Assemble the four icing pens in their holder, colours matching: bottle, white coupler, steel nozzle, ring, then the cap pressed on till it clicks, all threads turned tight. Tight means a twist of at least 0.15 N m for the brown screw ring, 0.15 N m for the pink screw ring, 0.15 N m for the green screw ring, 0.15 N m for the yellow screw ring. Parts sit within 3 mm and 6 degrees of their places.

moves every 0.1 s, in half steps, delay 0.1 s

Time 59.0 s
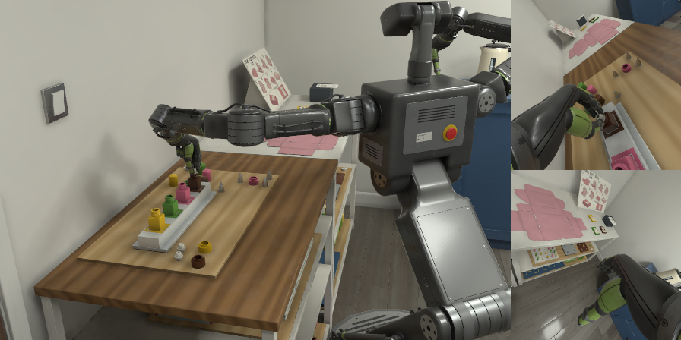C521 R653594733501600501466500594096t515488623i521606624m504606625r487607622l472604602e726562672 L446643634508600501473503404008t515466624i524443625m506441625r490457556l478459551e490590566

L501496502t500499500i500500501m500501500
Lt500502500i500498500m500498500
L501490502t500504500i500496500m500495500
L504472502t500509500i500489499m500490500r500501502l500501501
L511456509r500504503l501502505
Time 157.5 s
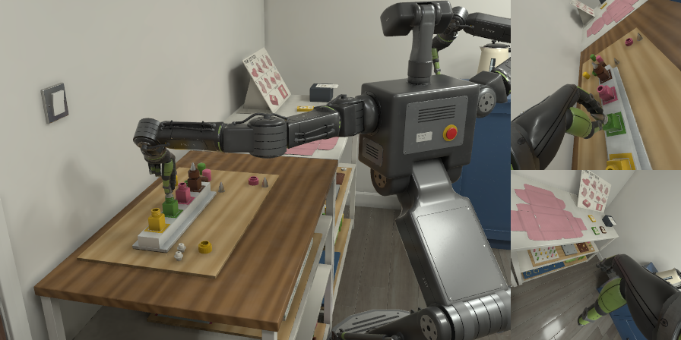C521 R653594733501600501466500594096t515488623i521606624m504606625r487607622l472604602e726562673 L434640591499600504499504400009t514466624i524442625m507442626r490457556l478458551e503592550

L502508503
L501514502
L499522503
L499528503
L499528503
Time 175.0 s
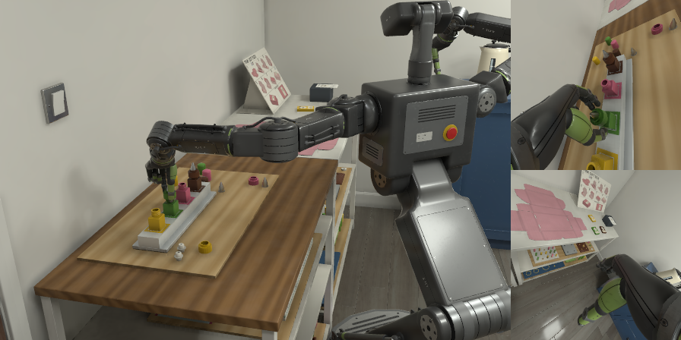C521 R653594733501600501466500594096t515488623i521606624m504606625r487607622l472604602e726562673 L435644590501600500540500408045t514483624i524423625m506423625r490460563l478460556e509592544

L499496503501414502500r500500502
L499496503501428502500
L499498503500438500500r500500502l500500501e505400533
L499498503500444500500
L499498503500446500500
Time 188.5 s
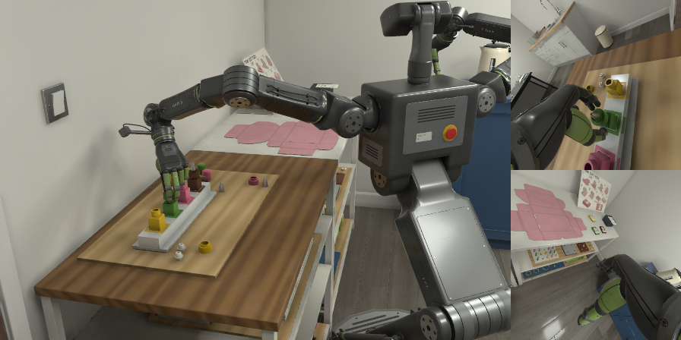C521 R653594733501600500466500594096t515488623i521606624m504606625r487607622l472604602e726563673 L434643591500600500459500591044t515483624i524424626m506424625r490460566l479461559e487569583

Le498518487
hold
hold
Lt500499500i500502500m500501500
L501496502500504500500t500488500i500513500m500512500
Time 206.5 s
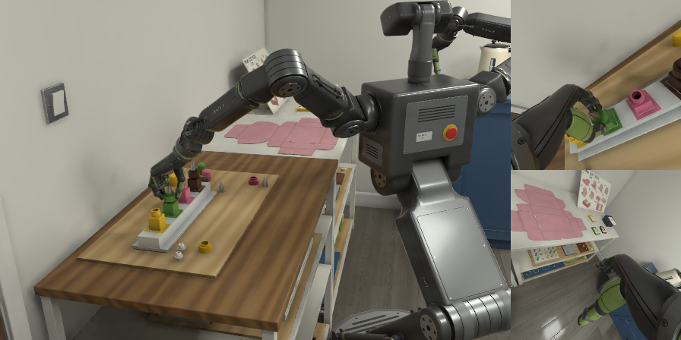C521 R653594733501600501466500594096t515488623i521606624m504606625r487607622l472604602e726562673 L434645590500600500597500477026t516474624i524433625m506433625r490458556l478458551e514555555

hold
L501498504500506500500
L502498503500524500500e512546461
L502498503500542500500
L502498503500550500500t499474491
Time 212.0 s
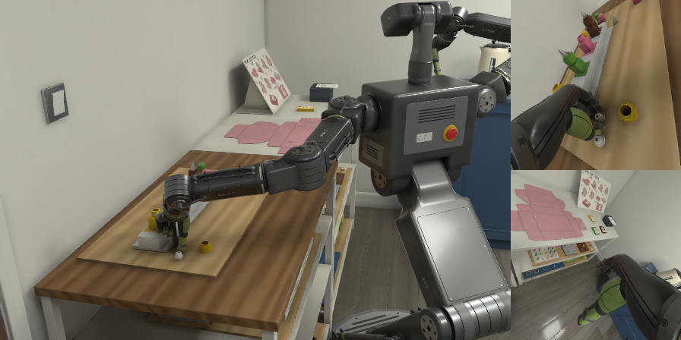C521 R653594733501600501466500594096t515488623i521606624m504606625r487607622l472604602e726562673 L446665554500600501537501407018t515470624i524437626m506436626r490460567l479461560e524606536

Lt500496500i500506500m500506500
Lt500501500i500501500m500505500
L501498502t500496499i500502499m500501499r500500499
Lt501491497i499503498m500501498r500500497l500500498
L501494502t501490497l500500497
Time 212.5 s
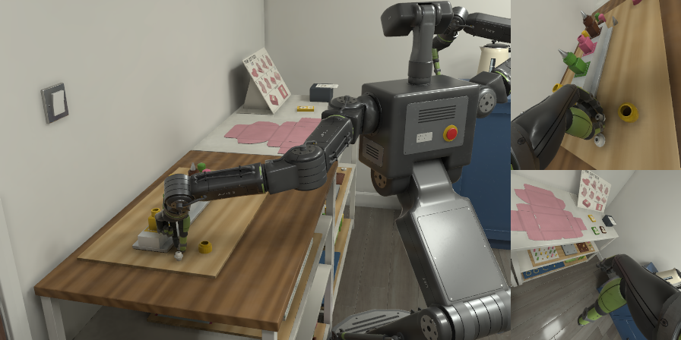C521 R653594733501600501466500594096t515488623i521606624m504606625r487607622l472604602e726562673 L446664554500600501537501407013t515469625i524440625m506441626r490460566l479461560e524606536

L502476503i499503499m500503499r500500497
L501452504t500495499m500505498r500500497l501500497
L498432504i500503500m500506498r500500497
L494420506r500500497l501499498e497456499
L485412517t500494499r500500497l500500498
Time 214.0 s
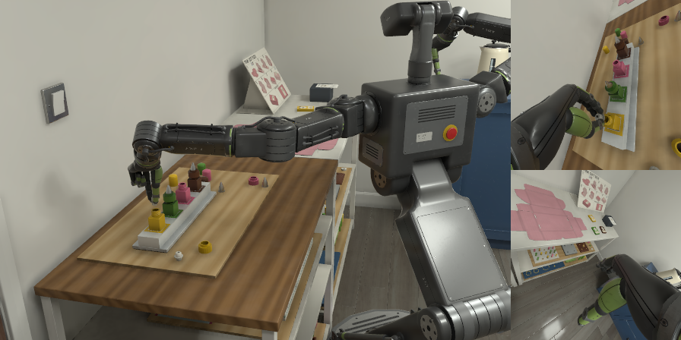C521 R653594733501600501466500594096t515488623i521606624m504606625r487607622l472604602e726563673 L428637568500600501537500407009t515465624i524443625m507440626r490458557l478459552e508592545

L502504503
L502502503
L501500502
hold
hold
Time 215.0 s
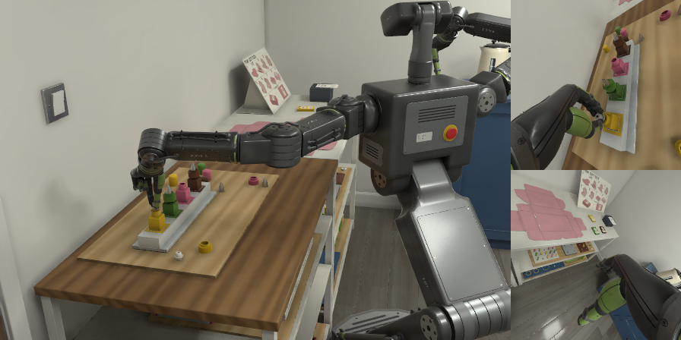C521 R653594733501600501466500594096t515488623i521606624m504606625r487607622l472604602e726562673 L429641568495600502537504407009t515465624i524443625m507440626r489458557l478459552e510595543

L501508504
L499508503
L501506502
L501504502
Lt500494498r500500501l500500501
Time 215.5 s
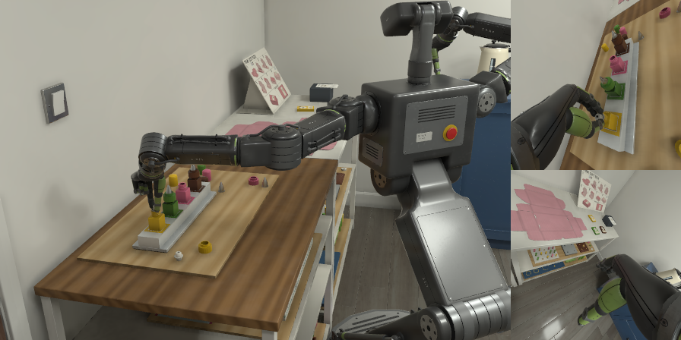C521 R653594733501600501466500594096t515488623i521606624m504606625r487607622l472604602e726562673 L429643569495600502537504407009t515465624i524443625m507440626r489458557l478459552e511596543

hold
Lt500493498i499503499m500505498
hold
hold
Lt500496499i500501500m500503499
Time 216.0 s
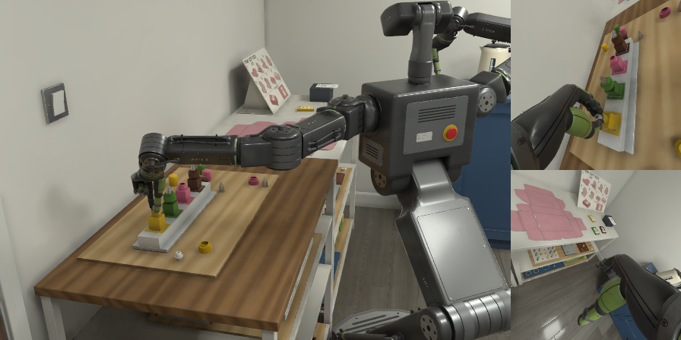C521 R653594733501600501466500594096t515488623i521606624m504606625r487607622l472604602e726562673 L429643569495600502537504407009t515465624i523444625m507439626r490458558l478459553e510597543

L501498502t500501500i500499500m500501500
L501496502t500502500i500497500m500498500
L501492502t500504500i500495500m500496500e500490500
L502472503t500509500i500489500m500491499r500500502l500500501
L506452508t500508500m500493499l500501504
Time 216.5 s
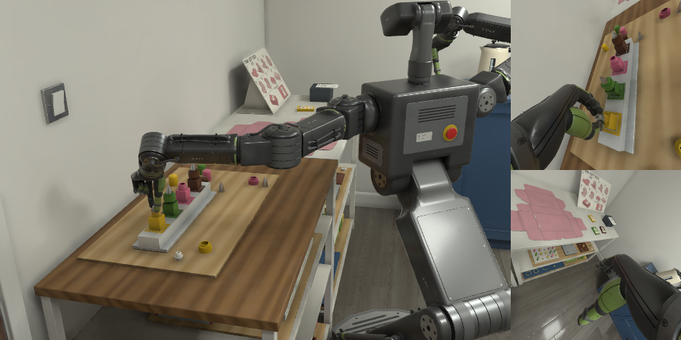C521 R653594733501600501466500594096t515488623i521606624m504606625r487607622l472604602e726562673 L429642568495600502537504407015t515468624i523440625m507437626r490458558l478459553e511596543

L520444525500502500500t500505500r501503504l500501503
L537448545500506500500r501502504l501502504
L552466564500510500500
L563484578499512498500r500500502l501501503
L571502587499514498500r500500502e528490484
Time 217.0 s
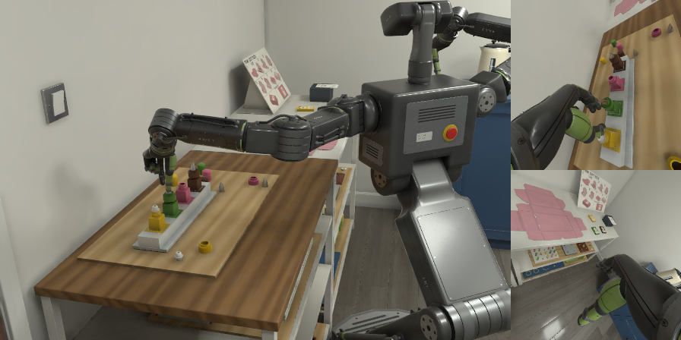C521 R653594733501600501466500594096t515488623i521606624m504606625r487607622l472604602e726562673 L438631579495600502532504405029t515475624i523432625m507431625r491460563l479461558e515590540

L574514592501518497500e527492487
L578522597501522497500m499501500r500500502l500500501
L580526598501522497500
L580526598499524498500
L578526597499524498500
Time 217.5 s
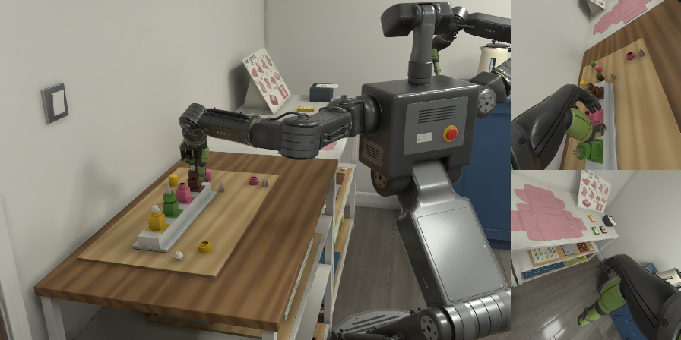C521 R653594733501600501466500594096t515488623i521606624m504606625r487607622l472604602e726563673 L458636604497600502514502401028t515475624i523432625m506431625r491460566l479461560e520589537

L579526599501526497500
L578526597501524497500
L578526597499524498500
L580528598500524500500
L578526594500522500500
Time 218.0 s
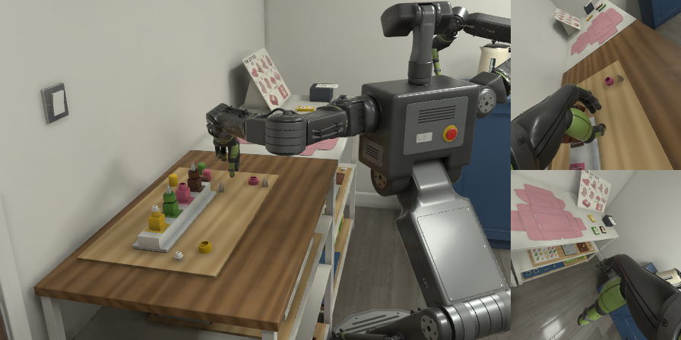C521 R653594733501600501466500594096t515488623i521606624m504606625r487607622l472604602e726563673 L479644631499600501491501400028t515475624i523432625m506432625r491460566l479461560e513588542

L574526592499518498500
L572526589499516498500
L565528582500514500500
L554524565502510499500
L539520546502506499500
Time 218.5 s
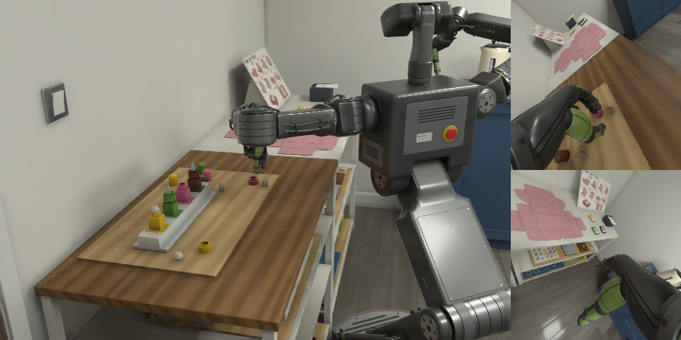C521 R653594733501600501466500594096t515488623i521606624m504606625r487607622l472604602e726563673 L498651654500600500475500403028t515475624i523432625m506432625r491460566l479461560e497588557

L520514525500504500500
L508510512
hold
L500502500
hold
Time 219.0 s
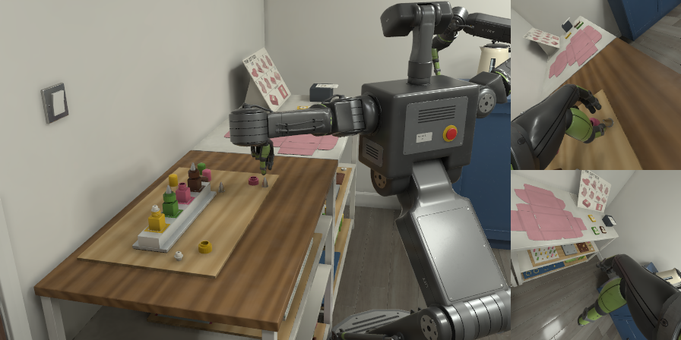C521 R653594733501600501466500594096t515488623i521606624m504606625r487607622l472604602e726563673 L502655659500600500473500404028t515475624i523432625m506432625r491460566l479461560e491589564

hold
hold
hold
hold
L498500501
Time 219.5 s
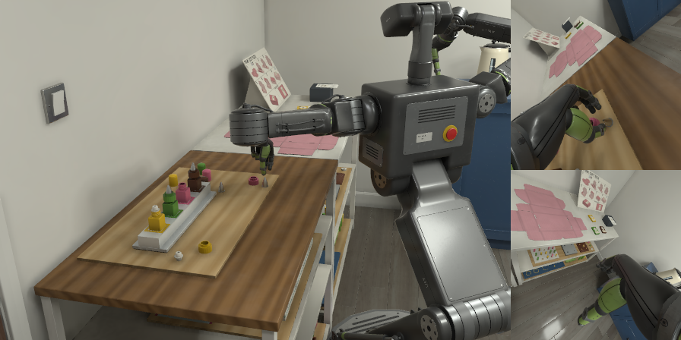C521 R653594733501600501466500594096t515488623i521606624m504606625r487607622l472604602e726563673 L502655659500600500473500404028t515475624i523432625m506432625r491460566l479461560e491589563

hold
L500500500
hold
hold
L497514499
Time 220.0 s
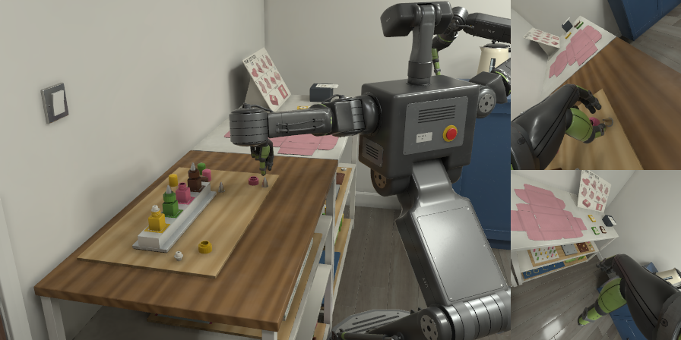C521 R653594733501600501466500594096t515488623i521606624m504606625r487607622l472604602e726563673 L502655659500600500473500404028t515475624i523432625m506432625r491460566l479461560e491589563

L497530499
L498538501
L498538501
L498534501
L500528500
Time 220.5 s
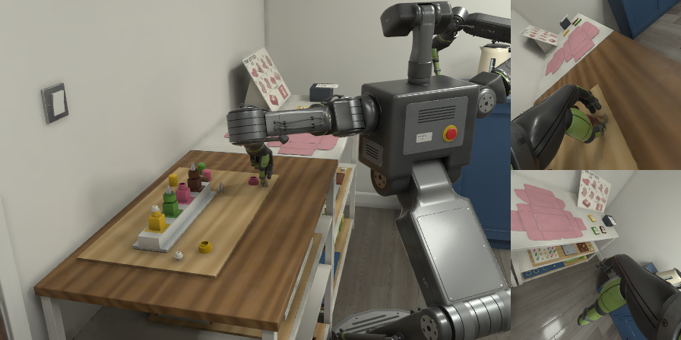C521 R653594733501600501466500594096t515488623i521606624m504606625r487607622l472604602e726563673 L501663658500600500473500404028t515475624i523432625m506432625r491460566l479461560e490590565

L501520502
L501512502
hold
hold
hold
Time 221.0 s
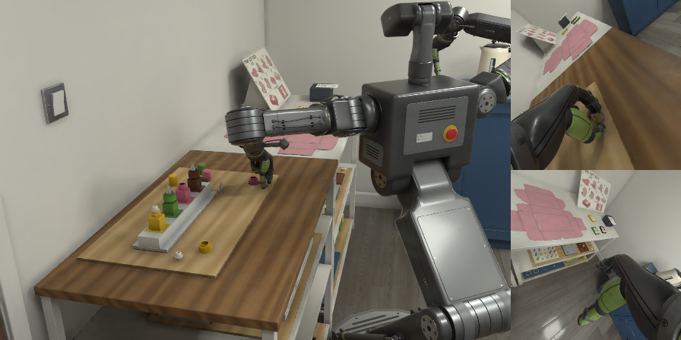C521 R653594733500600501466500594096t515488623i521606624m504606625r487607622l472604602e726563673 L502667658500600500473500404029t515475624i523432625m506432625r491460566l479461560e489590567

L500502500t501496500i500503500m500504500
L500498500
Lm500504500
Lt500496500i500503500m500504500
Lt500497500m500504500
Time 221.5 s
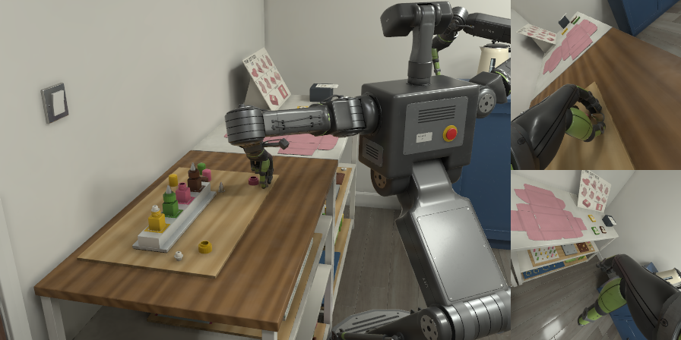C521 R653594733501600501466500594096t515488623i521606624m504606625r487607622l472604602e726563673 L502667658500600500473500404022t515472624i523435625m506436625r491460566l479461560e489590567

Lt500496500i500503500m500504500
Lt500496500i500503500m500504500
Lt500496500i500503500m500504500
Lt500501500i500503500m500499500
L498496501i500503501
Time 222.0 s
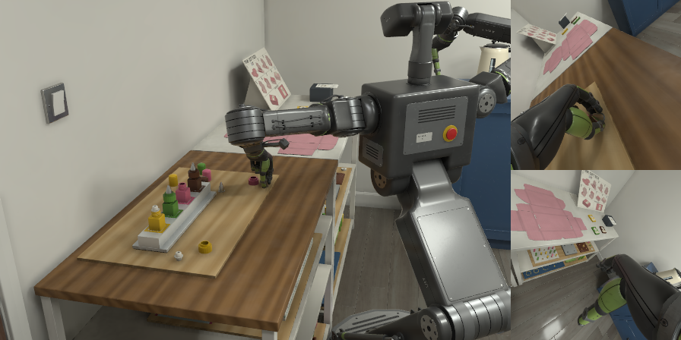C521 R653594733501600501466500594096t515488623i521606624m504606625r487607622l472604602e726563673 L502667658500600500473500404013t515468625i523439625m506440626r491460566l479461560e489590567

L499476498i500503501
L496454493i500505500
L483444478500498500500i500507499e525492459
L468444459500496500500i500506500
L453450445500494500500t500498500i500501500m500501500
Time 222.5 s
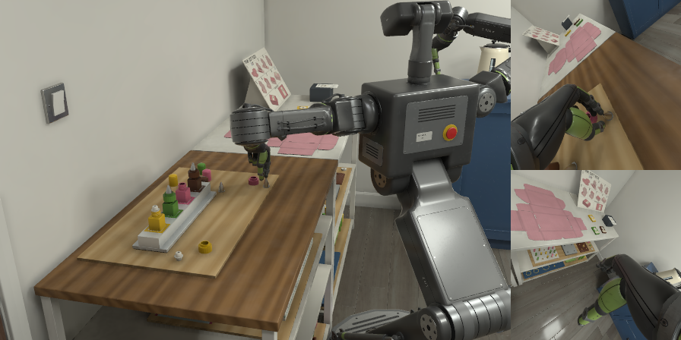C521 R653594733501600501466500594096t515488623i521606624m504606625r487607622l472604602e726562673 L499657655500600500474500403012t515470624i523446625m506439625r491460566l479461560e492589562

L446458435500494500500t500493499i500501499m500503499r499499499l500500499
L439464428500492500500t500495500i500502499m500505500r499499500l501500500
L433468422499492498500t500496500i500502500
L431472419499490498500t500497501m500504501r500500501
L429474416498488501500t500496500m500505500
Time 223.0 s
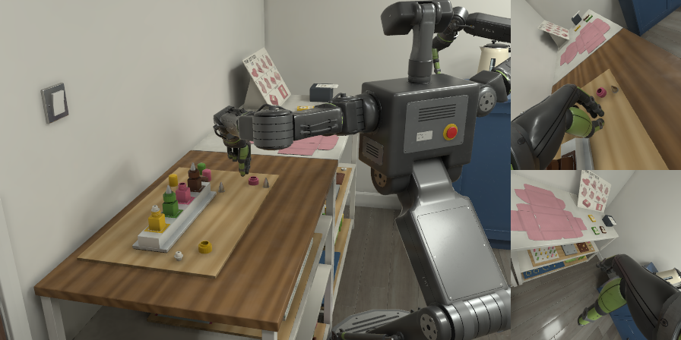C521 R653594733500600501466500594096t515488623i521606624m504606625r487607622l472604602e726562673 L483647636500600501481501402003t515464624i523449625m506444625r490460566l479461560e506586547

L426474412498488501500t500495500m500505500
L426474415500488500500t499494500m500504500
L425474413500486500500t500498500i500501500m500501500
L427476414497486499500t500493498i499504499m500503499r500500499l500500499
L426474415497488499500t501489496i499506498m500505497r500500497l500500497
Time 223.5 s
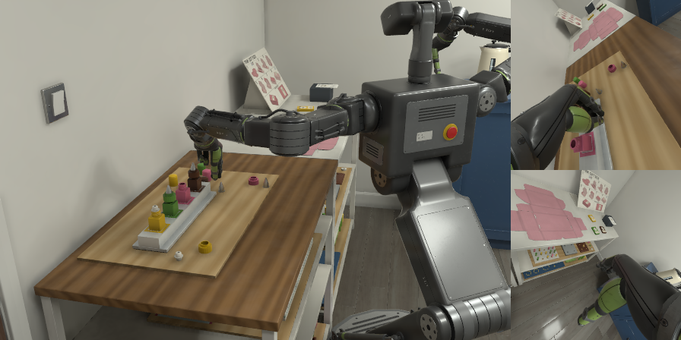C521 R653594733500600501466500594096t515488623i521606624m504606625r487607622l472604602e726562673 L463640611500600501493501400000t515459625i524449626m506449626r490460566l479461560e515588541

L426474415498488501500t501488496i499506498m500506497
L427472417498488501500t500497499i500502499m500502499r500500497l501500497
L429472416498488501500r500500497l501500497
L430474417497488499500l500499498
L432478420497490499500r500499498
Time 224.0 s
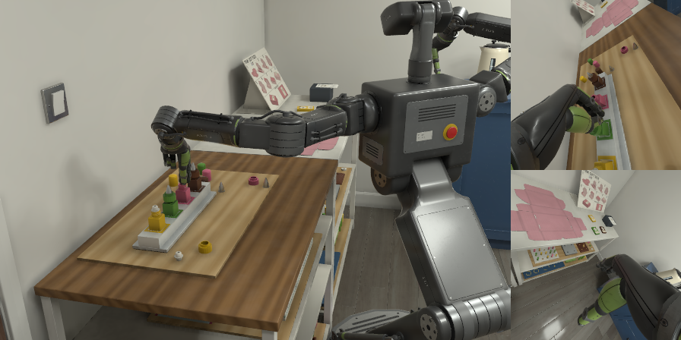C521 R653594733501600501466500594096t515488623i521606624m504606625r487607622l472604602e726562673 L444633587500600501504501400000t515459624i524450625m506450625r490460561l479461555e512588542

L434486424498492501500
L440496432498492501500
L456512453
L474524472498496501500
L488524489
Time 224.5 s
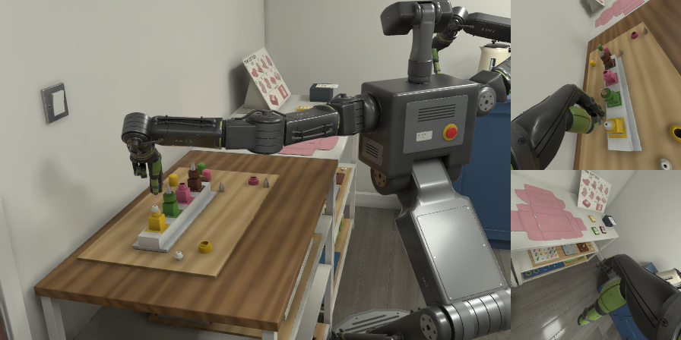C521 R653594733501600501466500594096t515488623i521606624m504606625r487607622l472604602e726562673 L429633570500600501511501401000t515459624i524450625m506450625r490459560l479460555e501590551

L496516498
L501512502
L502508503
L502506503
L499504503
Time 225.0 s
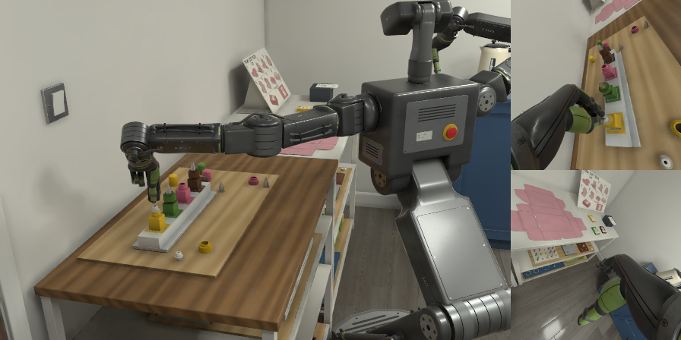C521 R653594733501600501466500594096t515488623i521606624m504606625r487607622l472604602e726562673 L428637568500600501512501401000t515459624i524450625m506450625r490459560l479460555e500592552

L499502503
hold
L502498503
hold
hold
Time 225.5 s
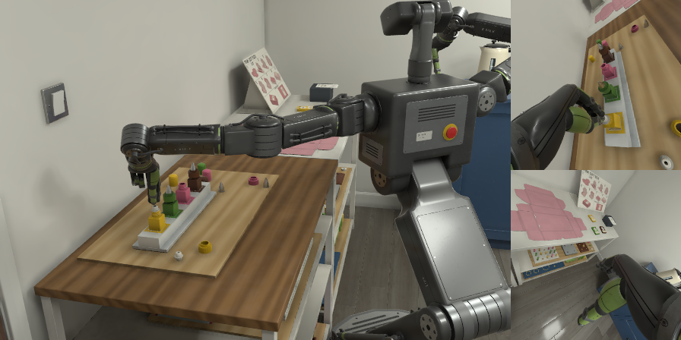C521 R653594733501600501466500594096t515488623i521606624m504606625r487607622l472604602e726562673 L428638569500600501512501401000t515459624i524450625m506450625r490459560l479460555e500592552

hold
hold
hold
L502496503
hold
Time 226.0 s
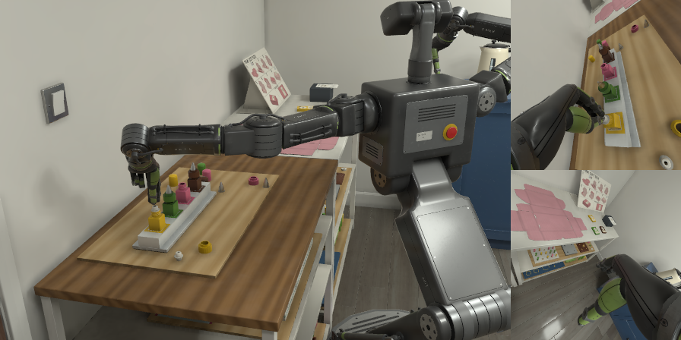C521 R653594733501600501466500594096t515488623i521606624m504606625r487607622l472604602e726562673 L428638569500600501512501401000t515459624i524450625m506450625r490459560l479460555e500592552

hold
hold
L506478508t500498499i499500500m500500499r500500501
L515460519t500505500i500493501m500492501r500500502l500500502
L534464540499502498500t500514500i500486500m500484500r500500504l500501504
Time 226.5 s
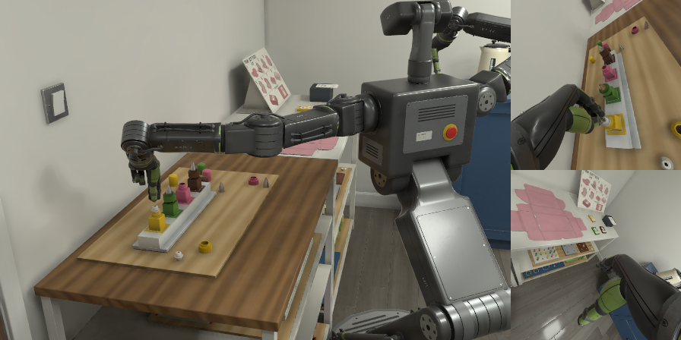C521 R653594733501600501466500594096t515488623i521606624m504606625r487607622l472604602e726562673 L429635570500600501512501401000t515459624i524449625m506449625r490459561l479460555e500592552

L553480561500506500500t500516501i501482501m500483501l500501504
L565496575500508500500t500512500i500487500e551490461
L570506583500508500500m500495500r500500502
L574514588500510500500
L576518591502512499500
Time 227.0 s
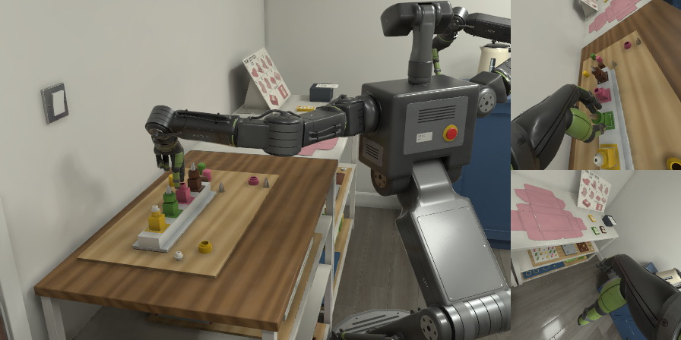C521 R653594733501600501466500594096t515488623i521606624m504606625r487607622l472604602e726563673 L444633587500600500506500400028t515475624i524431626m506431625r490459565l478461559e511588543

L579522592502512499500
L580524593502514499500
L578524594502514499500
L578522594502514499500
L580524593500514500500
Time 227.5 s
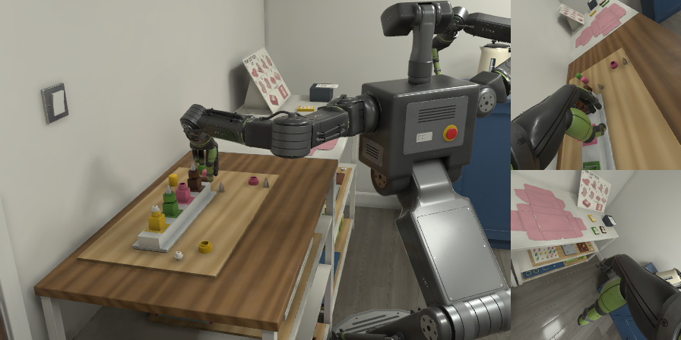C521 R653594733501600501466500594096t515488623i521606624m504606625r487607622l472604602e726562673 L465639612500600500494500400029t515475624i524431626m506431625r490459566l478461559e516589540

L580524593500516500500
L580522593500514500500
L577522593502512499500
L575524589502512499500
L573524586500512500500
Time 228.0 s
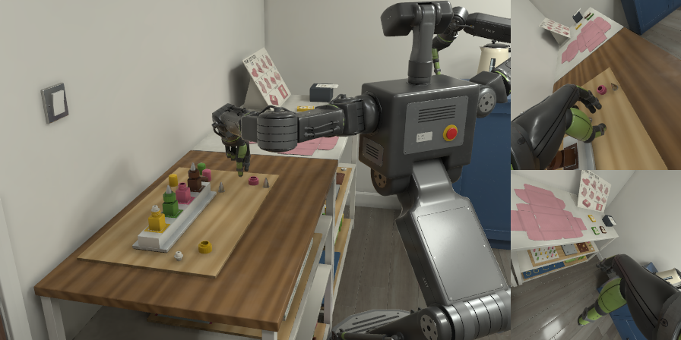C521 R653594733501600501466500594096t515488623i521606624m504606625r487607622l472604602e726562673 L486646637500600500481500402029t515475624i524431626m506431625r490459566l478461559e508587545

L569524581500510500500
L563524576503508501500
L548520557
L533516538502502499500
L516512520500502500500
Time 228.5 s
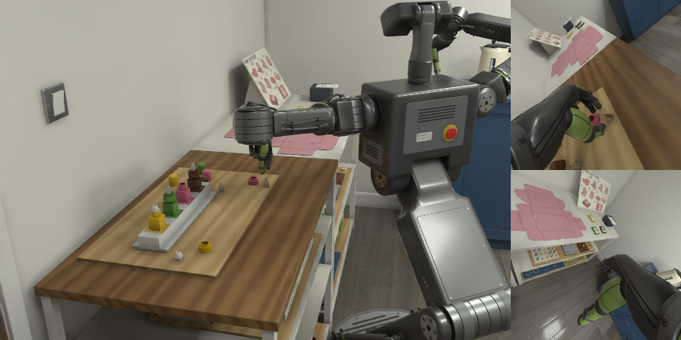C521 R653594733501600501466500594096t515488623i521606624m504606625r487607622l472604602e726562673 L502653656500600500474500404029t515475624i524431626m506431625r490459566l478461559e495587559

L507510510
hold
L500502500
hold
hold
